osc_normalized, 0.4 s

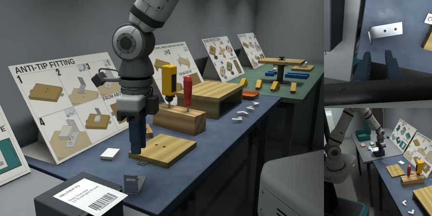R 360 362 916, 0 0 -100, 82 -57 0, 24. Base. Camera -232 525 1179, 90 -33 -28, -35 -94 -1

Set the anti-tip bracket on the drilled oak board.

[-0.015, 0.056, -0.065, 0.004, -0.006, 0.044, 0.56, 0.000, 0.000, 0.000]
